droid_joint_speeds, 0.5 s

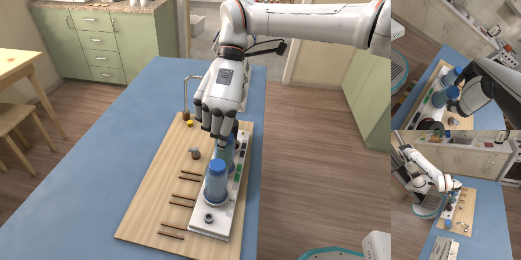R joints 29 31 67 -8 120 -156, 600 -166 180, 1 0 -100, 7 100 0, 31, tips 22 30 176, 22 104 178, 9 61 105, -14 57 94, -30 56 85. Torso joints 366. Base. Camera 543 294 606, 22 -72 -66, -96 -28 -2

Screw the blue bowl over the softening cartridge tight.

[0.00, 0.00, 0.00, 0.00, 0.00, 0.00, 0.83, 0.000, 0.008, 0.000, 0.001, -0.013, 0.000, 0.000, 0.000, 0.000, 0.000, 0.000, 0.000, 0.000, 0.000, 0.000, 0.000, 0.000, 0.000, 0.000]
